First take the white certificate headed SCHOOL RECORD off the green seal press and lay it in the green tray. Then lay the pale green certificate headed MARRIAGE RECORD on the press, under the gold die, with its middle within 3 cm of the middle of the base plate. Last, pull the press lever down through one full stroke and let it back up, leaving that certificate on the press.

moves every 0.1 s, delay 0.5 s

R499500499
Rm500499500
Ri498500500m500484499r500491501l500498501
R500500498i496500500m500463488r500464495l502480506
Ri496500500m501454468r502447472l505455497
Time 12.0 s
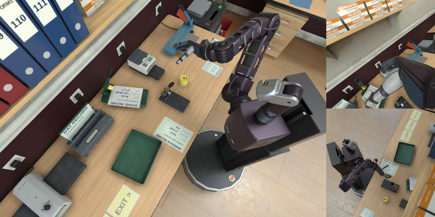C565 R513660389414548485491513599081t513490603i518589604m503590605r489590602l476588586e605642412

Rm502466464r502459456l506450473
Rm501486475r502482464l503470461
Rl502491470
Rm500499495l500500487
Rt500501500i499498500m500500496r500501496
R499497499t500511501i499488501r500501497
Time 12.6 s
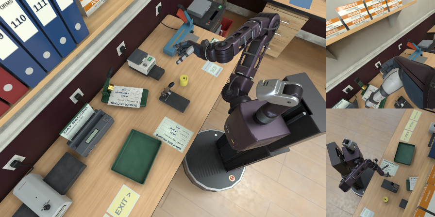C565 R513660389414548485491513599062t513490603i514588604m504540576r491536575l481541581e605642412

R499493498t500516501i500488501
R499493498t500514501i500490500
Rt500512500i500491499
R500499499t500513500i500490500
Rt500512500i500489500
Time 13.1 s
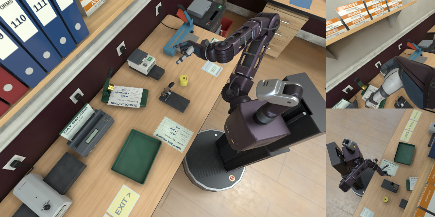C565 R513660389414548485491513599054t513493604i512583606m505537563r492534556l482532551e605642412

Rt500510500i500488500
Rt500508500i500494500
Rt500503500i500494500
R499500497i500498500
R498500497t500508498i501489498m500500499r500500499l501501499
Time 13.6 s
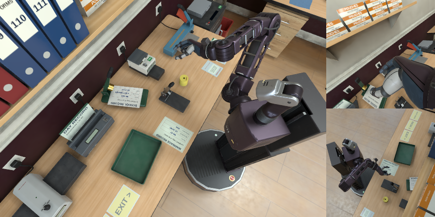C565 R513658389414548485491513599023t513515605i513565606m505537563r492534556l482532551e605642412

Rt500502499i500497499
Ri500501500
Rt500498501i499504501
Rm500500501
hold
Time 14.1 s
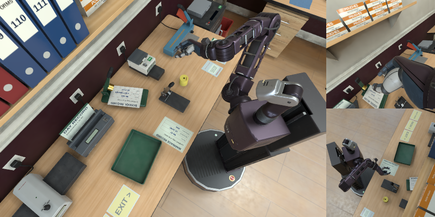C565 R513658389414548485491513599010t513523604i513554605m505537562r492534556l482533550e605641412

R500497498e500497500
R500491498e500492500
R500485499e500486501
R499481499e500481501
R499476499e500478500
R499471498e500476499
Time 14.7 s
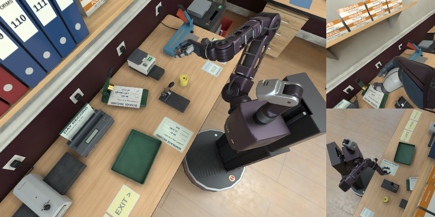C565 R513657389414548485491513599010t513524605i513555606m505537563r492534555l482533550e605641412

R500472498e500477500
R500474498e500477500
R499477499e500478501
R499477499e500478501
R499477499e500478501
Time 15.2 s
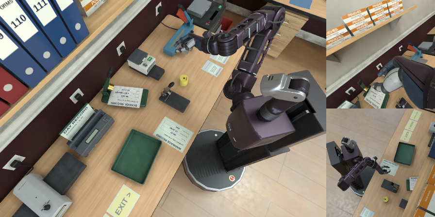C565 R513647389414548485491513599010t513524605i513555606m505537563r492534555l482533550e605632411

R500478498e500478501
R500478498e500478501
R499477498e500477501
R499476499e500477500
R499476499e500477500
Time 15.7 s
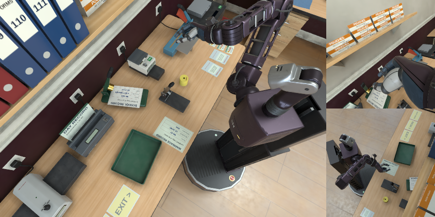C565 R513635389414548485491513599010t513524605i513555606m505537563r492534555l482533550e605620411

R500477498e500478501
R499477498e499478501
R499478498e499478501
R499478498e500478501
R500478498e500478501
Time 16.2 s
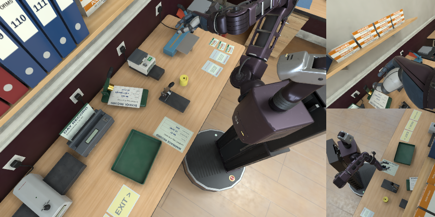C565 R513623389414548485491513599010t513524605i513555606m505537563r492534555l482533550e605608411

R500477499e500478501
R499480499e500478502
R499485498e499480502
R499490498e499487502
hold
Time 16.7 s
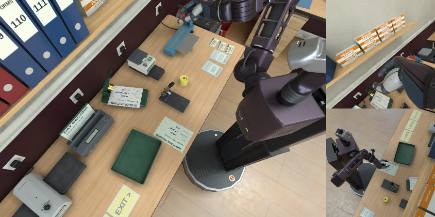C565 R513612389414548485491513599010t513524605i513555606m505537563r492534555l482533550e605597411

hold
hold
hold
hold
R499500498
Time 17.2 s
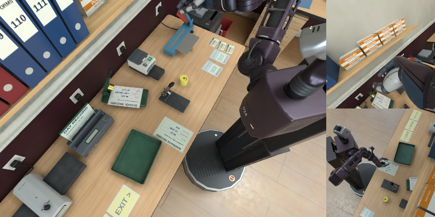C565 R513606389414548485491513599010t513524605i513555606m505537563r492534555l482533550e605589412

R498501500501499499500
R496502501503498497500
R495503504504496495500
R493505505506495494500
R491507508507493493500
R489510510509491491500
R487512511511490489500e487513515
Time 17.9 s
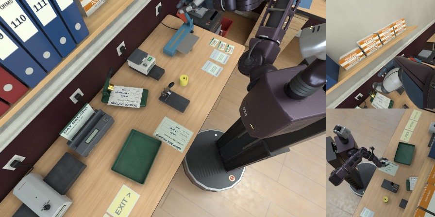C565 R512606389415550485489512599010t513524605i513555606m505537563r492534555l482533550e605589412

R485515513513488487500e484514516
R484519515514487485500e483515516
R483523517515485484500e483517517
R483527518517483483500e481519517
R482531520518481482500e480521517
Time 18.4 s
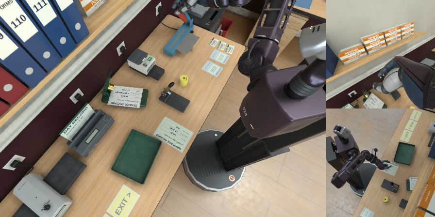C565 R508611394425563482477501597010t513524605i513555606m505537563r492534555l482533550e600593417

R482536521520479480500e478523517
R482541520521477479500e477525516
R482546520522475478500e475528515
R482550519522473477500e474529513
R484553518523471476500e474529511
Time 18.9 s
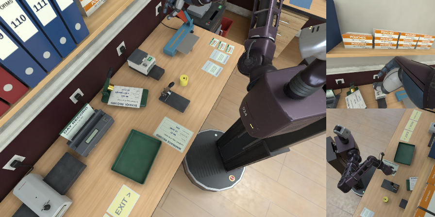C565 R501623403451586485450486585010t513524605i513555606m505537563r492534555l482533550e591602425

R485556517523468476500e474531509
R487559515524466475500e474533508
R488561513523464475500e473533505
R490562510523462474500e473534503
R491561507523461475500e473534500
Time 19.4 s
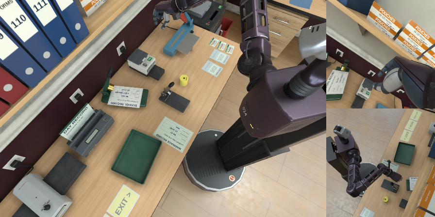C565 R493647415489599506414487549010t513524605i513555606m505537563r492534555l482533550e579615432

R491561504522460475500e474534498
R492561501522459475500
R492561498521458476500
R492560494520457477500
R492559491520457478500e478535489
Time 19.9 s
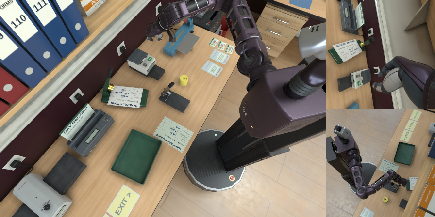C565 R488677423514588546403521490010t513524605i513555606m505537563r492534555l482533550e565632434

R491558486519456479500e479532487
R488557480519455482500
R486556473518455485500
R485556465518454488500
R484554457517454492500
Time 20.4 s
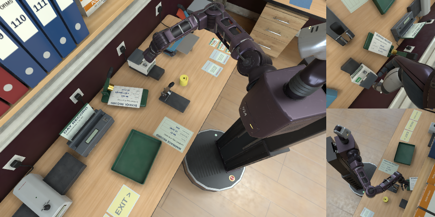C565 R484707423498561579446566448010t513524605i513555606m505537563r492534555l482533550e553650430

R486550451515456495500
R489543449513459497500
R494535451511464498500e495529479
R497529455509469499500e498526481
R500523462507475500500e500521484
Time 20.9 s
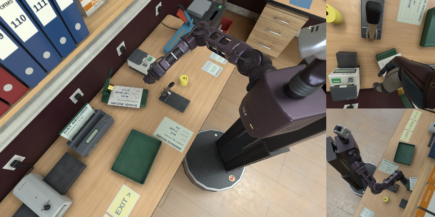C565 R475734409448541575506589455010t513524605i513555606m505537563r492534555l482533550e543668420

R501517469505481500500
R501511479504487500500
R501506487502493500500
hold
hold
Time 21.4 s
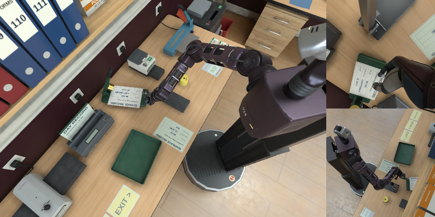C565 R470752385414533540528595483010t513524605i513555606m505537563r492534555l482533550e540682409

R501499500500500500500
hold
hold
hold
hold
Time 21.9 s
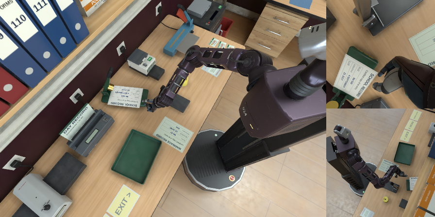C565 R470755379410531530530595490010t513524605i513555606m505537563r492534555l482533550e539684407

R502499500
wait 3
R498508499
R496517500
R494528500
R492533501
R490533501
R487528501500500501500
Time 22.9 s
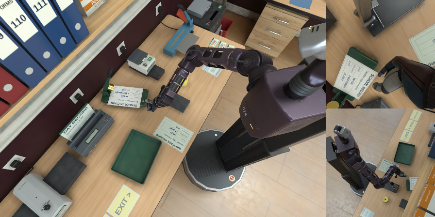C565 R471755379410531530530595490010t513524605i513555606m505537563r492534555l482533550e539685407

R484517502
R482507503
R482502504
R484500503
R490499502
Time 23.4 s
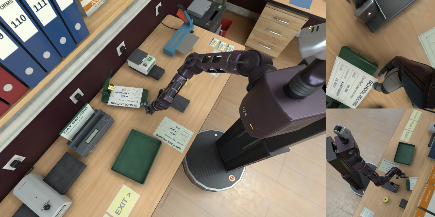C565 R466769380410531530529595490010t513524605i513555606m505537563r492534555l482533550e538692396

hold
hold
Rt500506500i501494500
hold
Rt500506500i501494500
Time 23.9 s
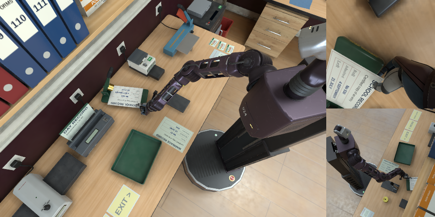C565 R458773382410530530529595490010t513524605i513555606m505537563r492534555l482533550e534693390

Rt499505500i500494500
Rt499505500i500494500
Rt500505500i501494499
Rt501503499i501496499
Rt501507498i501493498m500500498r500500499l500500499
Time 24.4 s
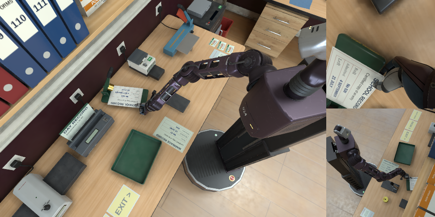C565 R457773382410531530529595490003t513528605i514550606m505537563r492534555l482533550e534693390

Rt501507497m500500497r500500497l500500498
Ri501493498
Rm500500497r500500498l500500498
Rr500500498l500500498
R504495499m500500497
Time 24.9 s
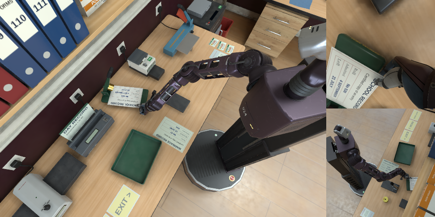C565 R457773382410530530529595490000t513533605i514544606m505537563r492534555l482533550e534693390

R509486499501500501500
R516476498502499503500
R524468497502497505500m500500499r500501499l500501499
R531463496502495507500
R536459496502494508500
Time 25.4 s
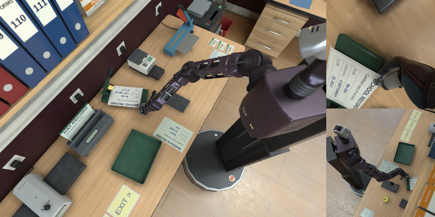C565 R457773382410530530529595490000t513533604i514542605m505537558r492534551l482533546e534693390

R534462496502494507500
R527470496502495506500
R517481497502497504500
hold
hold
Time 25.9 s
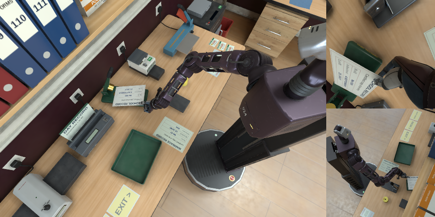C565 R468759381407523527522597494000t513533604i514542605m505537556r492535550l482534545e542686407

R500500499500500501500
hold
hold
R501498489500495500500
R503497478500490500500
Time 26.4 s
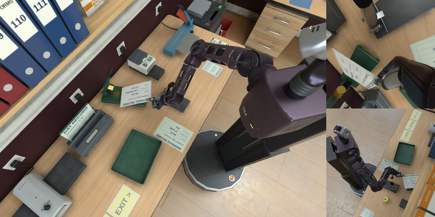C565 R477748379404516522516599497000t513533604i514542605m505537556r492535550l482534545e546682414

R504496467501485501500
R505495461501481501500
R505495458501480501500
R504496459500480501500
R504497460500480501500
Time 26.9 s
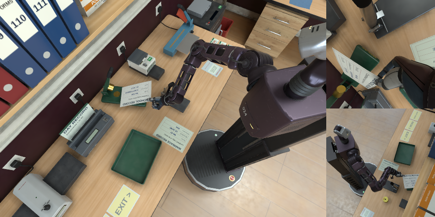C565 R478748377403516518516599497000t513533604i514542605m505537556r492535550l482534545e546682413

R504498460500479501500
R504500461501479501500
R503502462501480501500
R503503464501480500500
R503504465500480500500
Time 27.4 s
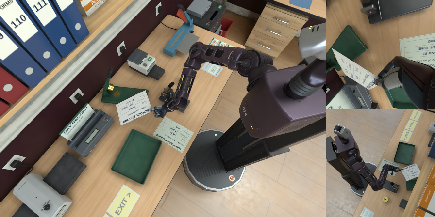C565 R480746357402514487514599503000t513533604i514542605m505537556r492535550l482534545e543684411

R503505465500480501500
R502506466500480501500
R502507465501479501500
R502507466501480500500
R502505470501482500500
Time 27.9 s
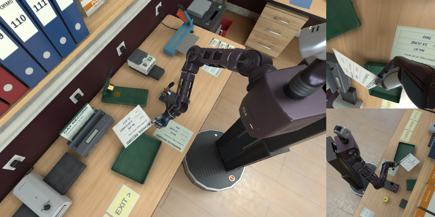C565 R482746338412514454511599509000t513533604i514542605m505537556r492535550l482534545e539685406

R502504475501486500500
R502502486500492501500
R501501494500496500500
hold
hold
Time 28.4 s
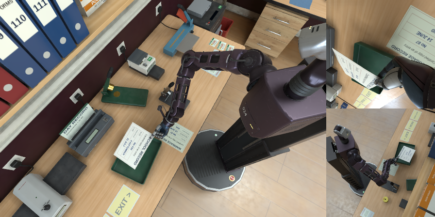C565 R483750320432513428506599512000t513533604i514542605m505537556r492535550l482534545e532685398

hold
R500509497504501498500
R498519494509502497500
R498523494512502495500
R499521496515501494500
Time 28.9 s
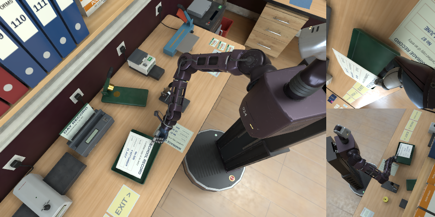C565 R484750315440513421504599513000t513533604i514542605m505537556r492535550l482534545e529684396

R500516500515500493500
R501512502516500493500t501506499i500497499
R502510503515501493500t500502500i500499500
R502510502516500494500t500499500i500501500
R502510502515500494500t500497499i500503500
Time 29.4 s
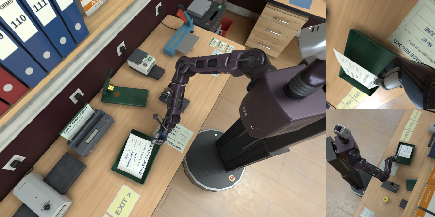C565 R483758313440525424510597524000t513533604i514542605m505537556r492535550l482534545e524684388

R501508501513500494500t500495499i500504500
R501505501508500496500t500491500i499511500m500500503r500500502l500499502
R501502500504500498500t500495500i499508500m500499503r500500503l500499503
R501500500m500499503l500499503
Rm500499503r500500502l501499502
